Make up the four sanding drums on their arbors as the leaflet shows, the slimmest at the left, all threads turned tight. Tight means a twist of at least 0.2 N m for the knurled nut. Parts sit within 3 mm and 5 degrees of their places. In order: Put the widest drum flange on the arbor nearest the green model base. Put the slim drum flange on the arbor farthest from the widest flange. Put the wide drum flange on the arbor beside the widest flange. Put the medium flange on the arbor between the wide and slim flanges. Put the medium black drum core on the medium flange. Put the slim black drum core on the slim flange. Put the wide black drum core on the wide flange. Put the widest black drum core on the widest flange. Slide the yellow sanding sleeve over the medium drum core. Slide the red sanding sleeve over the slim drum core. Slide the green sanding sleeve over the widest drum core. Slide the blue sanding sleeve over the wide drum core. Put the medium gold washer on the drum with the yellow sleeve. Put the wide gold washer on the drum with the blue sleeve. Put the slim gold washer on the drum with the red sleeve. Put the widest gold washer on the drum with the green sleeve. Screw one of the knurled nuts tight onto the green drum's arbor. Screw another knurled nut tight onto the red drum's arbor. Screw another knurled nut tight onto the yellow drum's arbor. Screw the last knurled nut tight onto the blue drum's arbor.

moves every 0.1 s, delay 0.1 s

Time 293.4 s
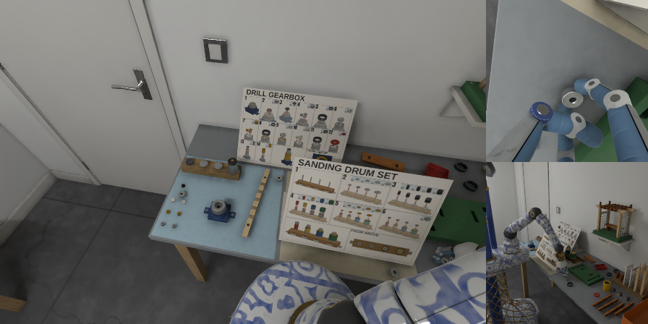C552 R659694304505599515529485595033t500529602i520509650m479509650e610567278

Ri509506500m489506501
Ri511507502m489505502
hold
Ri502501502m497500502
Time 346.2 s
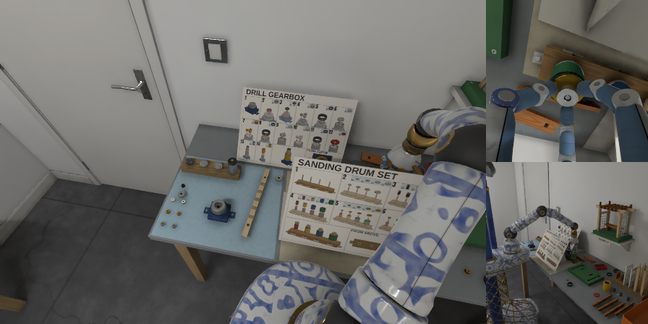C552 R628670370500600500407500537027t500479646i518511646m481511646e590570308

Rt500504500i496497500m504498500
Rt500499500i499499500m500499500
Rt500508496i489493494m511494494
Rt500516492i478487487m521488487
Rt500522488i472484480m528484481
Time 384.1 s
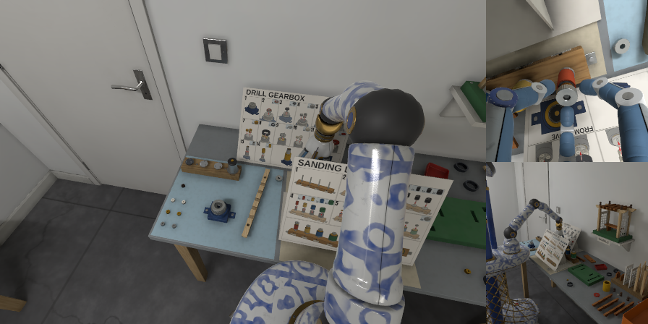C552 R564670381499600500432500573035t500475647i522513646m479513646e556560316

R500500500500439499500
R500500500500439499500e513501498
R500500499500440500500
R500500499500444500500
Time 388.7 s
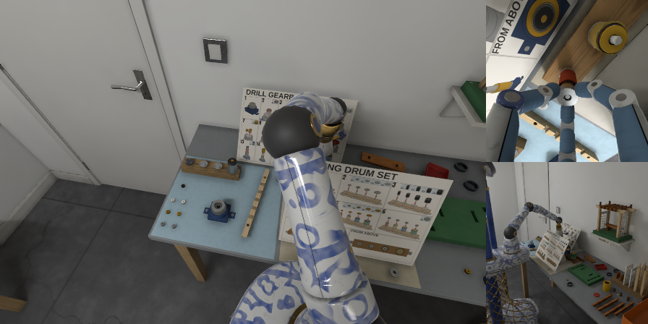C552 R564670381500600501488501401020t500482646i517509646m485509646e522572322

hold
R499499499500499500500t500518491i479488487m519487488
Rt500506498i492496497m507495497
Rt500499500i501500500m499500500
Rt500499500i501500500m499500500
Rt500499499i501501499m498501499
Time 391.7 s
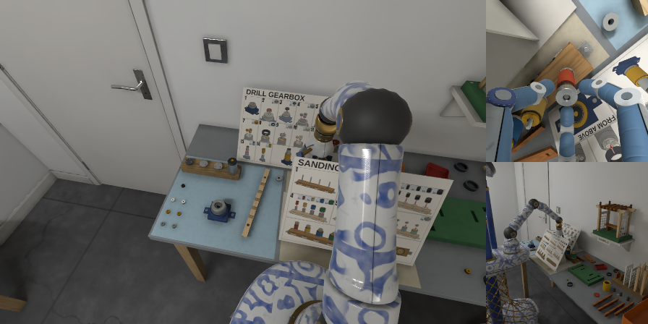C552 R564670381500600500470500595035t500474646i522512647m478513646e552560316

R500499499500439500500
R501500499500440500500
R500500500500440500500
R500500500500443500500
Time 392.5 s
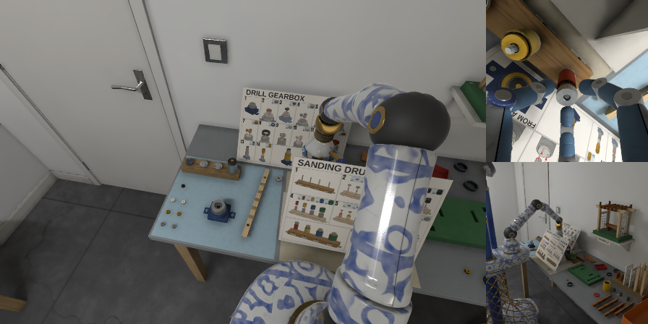C552 R564670381499600500400499494035t500474646i522512647m478513646e562561315

Rt500503500i497499500m502499500
Rt500505500i496498500m504498500
Ri495498500
Rt500505500i496497500m504498500
Rt500505500i496497500m504498500
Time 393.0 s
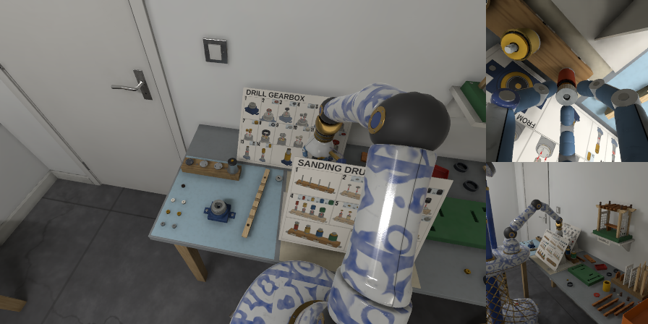C552 R564670381499600500400499494027t500479647i518511647m481511646e562561315

Rt500499500i500499500m504498500
Rt500501499i498499499m500499500
Rt500510495i487493493m511493494
Rt500518492i478488488m519489489
Rt500518492i478487487m520489488
R500499500500504500500
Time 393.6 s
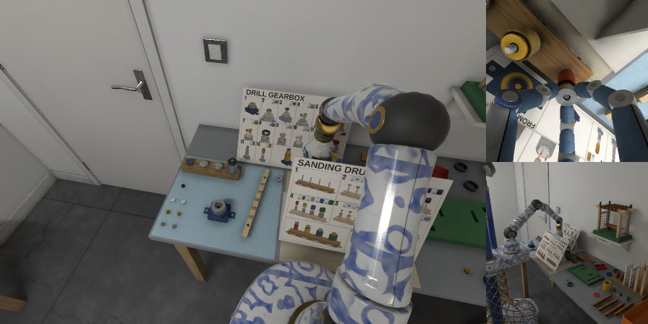C552 R564670381499600500400499495021t500481646i516509646m484509646e562561315

R500499500500522500500
R500499500500543500500
R500499500500554500500i478487486m520488487
R500499500500556500500t500519490i475486484m523486485
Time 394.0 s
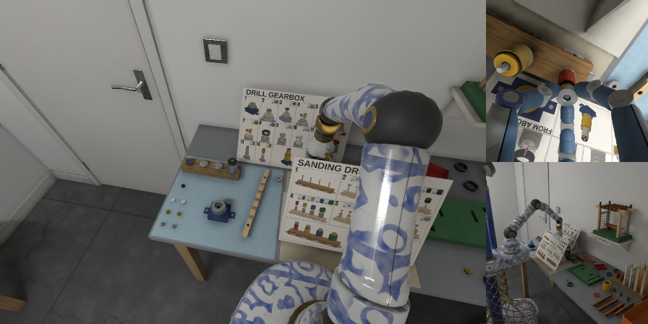C552 R564670381499600500411500545021t500482646i516509646m484509646e558560316

R500499500500556500500t500521488i472485481m525485482
R499499500500556500500t500522488i471484480m526484482
R499499500500556500500
R499499500500556500500
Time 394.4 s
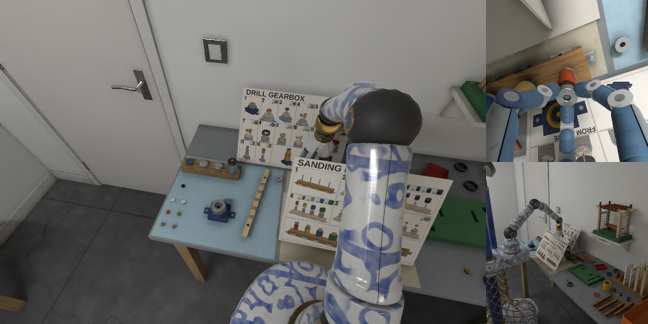C552 R564671381499600500472500596020t500482646i516509646m484509646e551560317

R499499500500556500500e481502502
R499499500500556500500
R499499500500555500500
R500499499500556500500m528485481
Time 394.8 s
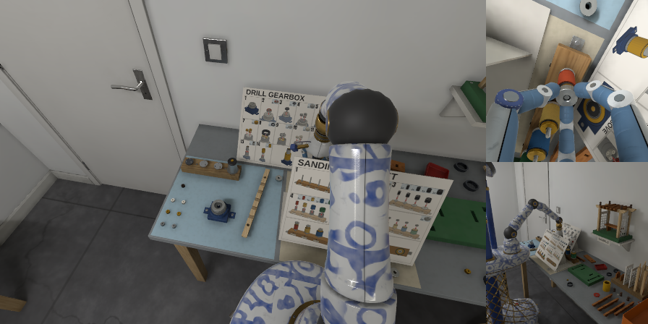C552 R564670381499600500551501586020t500482646i515509646m484509646e544562318

R499499499500556500500
R499499500500556500500
R499499500500556500500
R499499500500557500500
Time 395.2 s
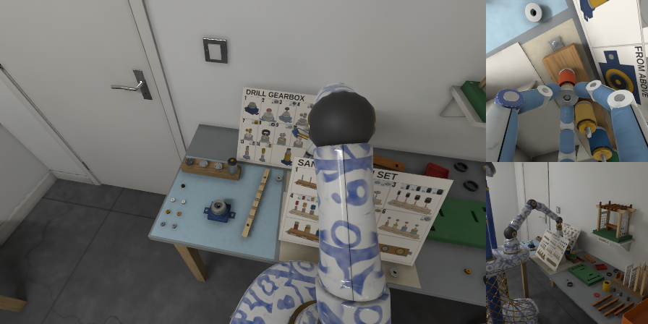C552 R564670381499600500598501521020t500482646i516509646m484509646e538563319

R499499499500556500500e481507503
R499499499500556500500
R499499500500555500500
R499499499500553500500
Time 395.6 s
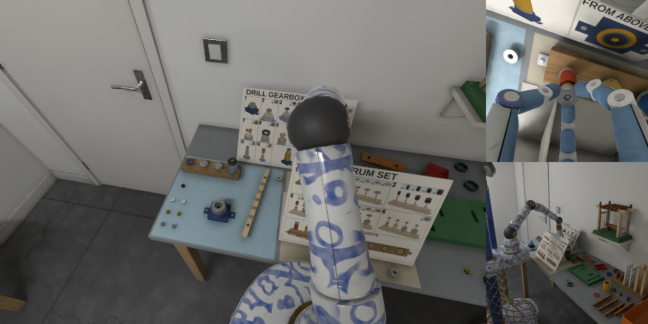C552 R564671381499600500582501443020t500482646i517508647m486511646e530567320

R500499499500538500500i470486480m525482482
R501499499500523500500i468488480m523481482
R501499499500514500500
R501499499500512500500
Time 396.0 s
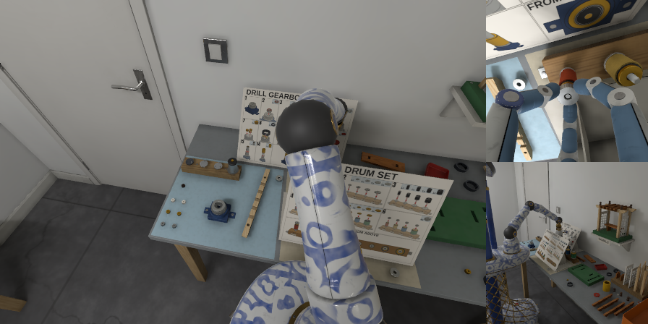C552 R564670381499600500552501415020t500482646i519507647m488512645e527568320

R501499499500512500500i467489479m520480483
R501499499499512500500
R501499499499512500500
R501499499500513500500
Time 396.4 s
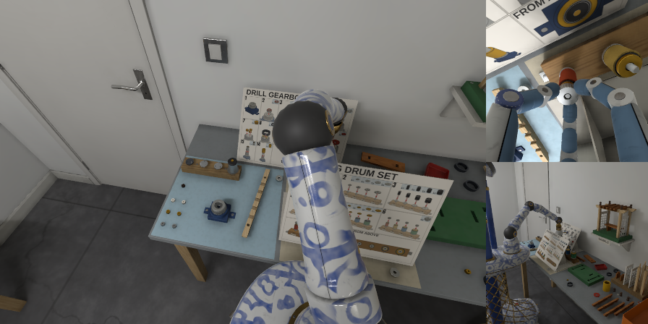C552 R564670381499600500538500407020t500482646i519507647m488512645e526569321

R500499498500513500500t501522488i466490479m519479483
R500499498500512500500
R500499498500512500500t501522488i465492478m518477483
R500499498499513500500
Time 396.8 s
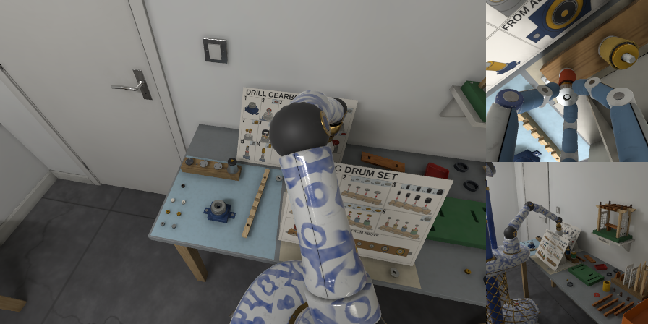C552 R564671381500600501521501402020t500482646i518505646m488513645e525570321

R499499498499513500500t501522488i465494479m518475482
R499499498500512500500
R499499498500512500500t501522488i465496479m517474482
R499499498499513500500
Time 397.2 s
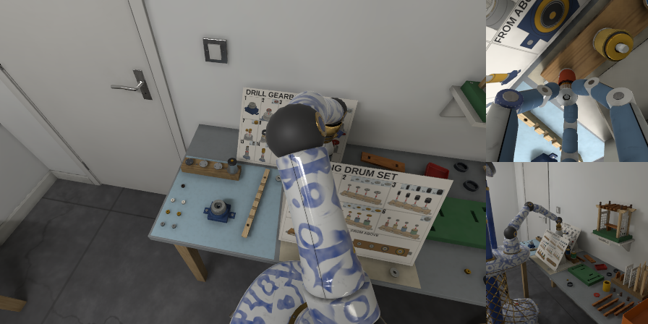C552 R564671381500600501504501400020t500481646i517505646m488512645e523571321

R499499498499513501500t501523488m517473482
R499499498500513501500t501523488i465497480m516472482
R498499498500513500500t501523488
R498499498500512500500t501523488i465498480m516471482
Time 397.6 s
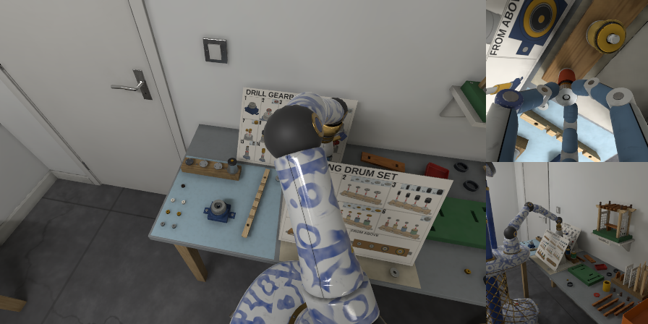C552 R564670381500600501486500401020t500481646i517505646m488512645e522571321

R498499499499508500500t502523487m515470481
Rt502523487i464499479
Rt502523487m514469481
Rt502523487
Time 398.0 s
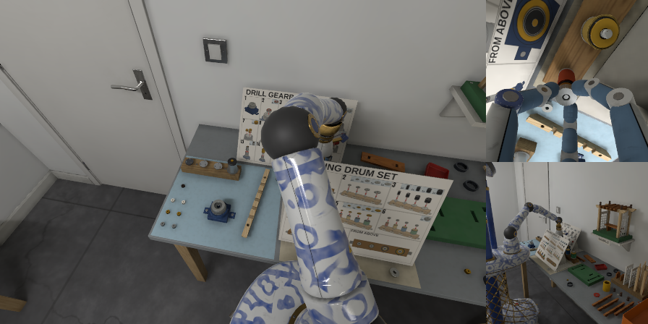C552 R564670381500600500480500402020t500481646i517506646m488512645e522572321

Rt501518491i471496485m513476486
Rt500506498i491498497m505493497
Rt500499500i501500500m500501500
Rt500499500i501501500m499501500
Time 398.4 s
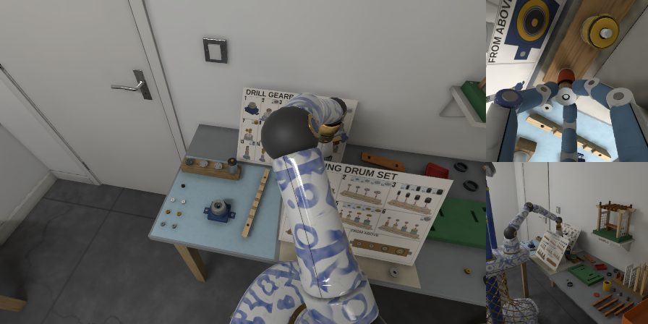C552 R564670381500600500480500402023t500479647i519505647m488513646e522572322

R499500499t500499500m498501500
Rt500499499i500502499m497501500
Rt500495499i503505499m494502500
Rt500495499i504507499m493501500
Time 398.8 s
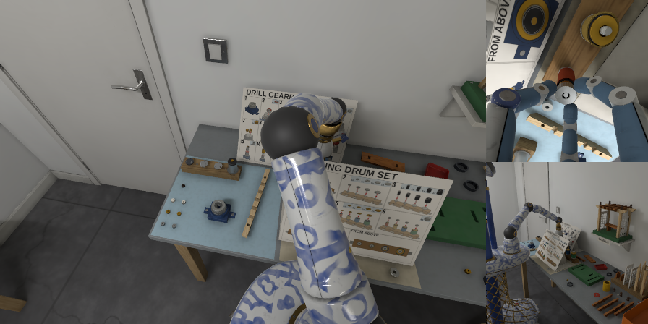C552 R564670381500600500479500402029t500476646i521507646m485514646e522572321

Ri503507500m494500501
Rt500499500i501504501m495499501
hold
hold
R500490500m498500500
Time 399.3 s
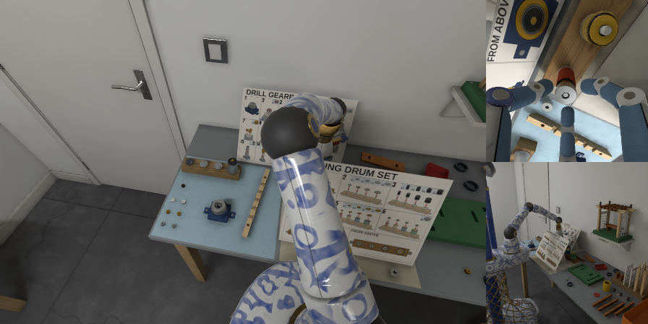C552 R564670381500600500479500402038t500473646i524513647m478513646e522572322

R500480500500498500500e498493494
R500474500500486500500e501488492
R498476500500473500500e505485491
R496479501500467500500e506485491
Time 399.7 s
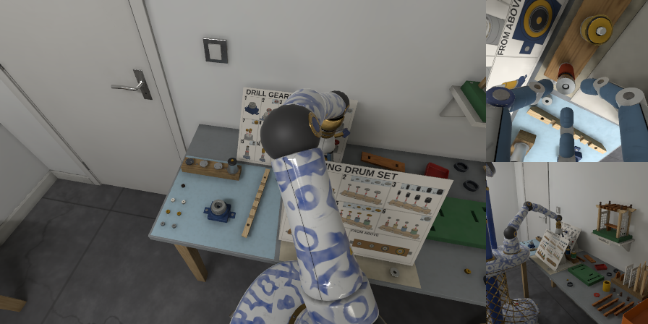C552 R564662381500600500492500400038t500473646i523513647m476513646e523567318

R492484501500465500500e505488492
R488492503500463500500
R484499504500462500500
R482504504500460500500
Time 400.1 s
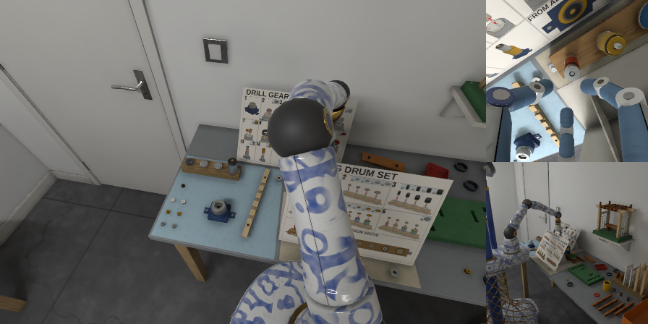C552 R560657382500600500544500410038t500473646i523513647m476513646e524563316

R481508503500457500500
R482510503500455500500
R482511503500455500500
R482512503500455500500
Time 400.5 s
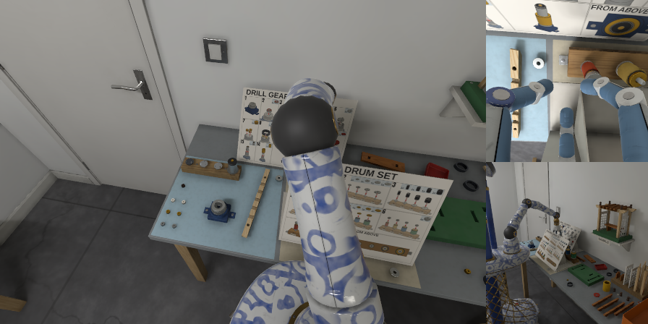C552 R552661383500600500588500453038t500473646i523513647m476513646e526562315

R482512502500456500500
R482512502500455500500
R482512502500455500500
R483512502500456500500
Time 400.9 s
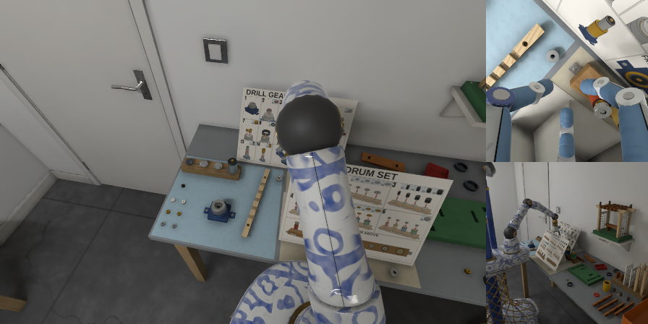C552 R544666384500600500599500517038t500473646i523513647m476513646e527563316

R484512502500458501500e502504503
R487509502500466501500
R491507501500475500500
R495503500500487500500
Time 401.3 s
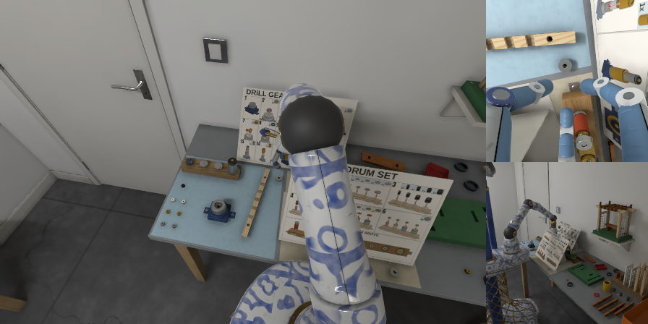C552 R538670385500600500575501566038t500473646i523513647m476513646e528564317

R498501500
hold
hold
R501511499501500500500
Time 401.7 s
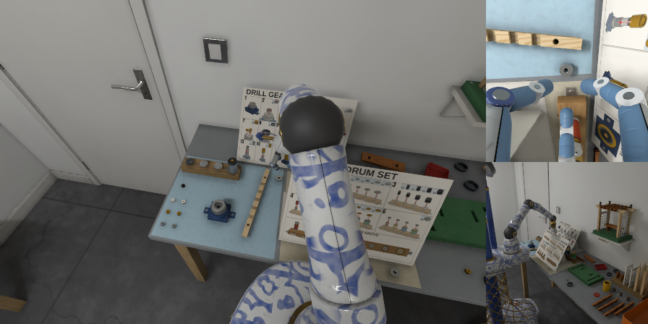C552 R537671385500600500570501572038t500473646i523513647m476513646e528564317

R501523498
R501535499
R501540499
R500537500
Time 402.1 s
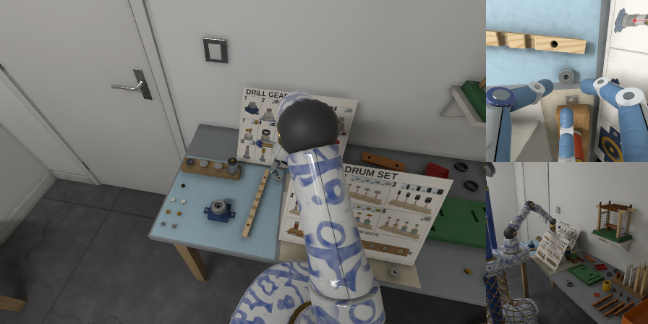C552 R538684384500600500570500572038t500473646i523513647m476513646e528570322

R500528500
R500519500
R500512499
R500506500
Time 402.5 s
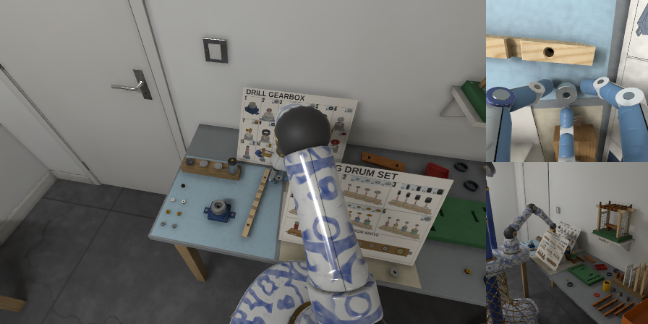C552 R537693384500600500570500572038t500473646i523513647m476513646e528575325

hold
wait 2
Rt500504500i495497500m504498500
hold
Rt500504500i495497500m504498500
